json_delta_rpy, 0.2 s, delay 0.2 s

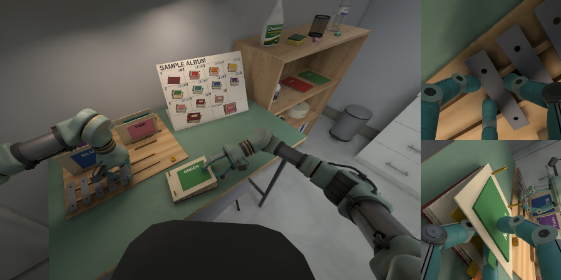R 441 39 41, -39 86 -33, 68 51 53, 16, tips 0 -16 146, 14 8 147, -14 8 147. L 419 342 24, 0 0 -100, -49 87 0, 27, tips 0 24 147, 18 -11 146, -16 -11 146. Base. Camera 106 6 559, 68 4 -73, 5 -100 0

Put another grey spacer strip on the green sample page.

{"right": {"position": {"x": 7.3, "y": -13.5, "z": -0.1}}, "left": {"grip": 0.09, "index": {"index_x": 1.4, "index_y": 0.4, "index_z": 0.0}}}
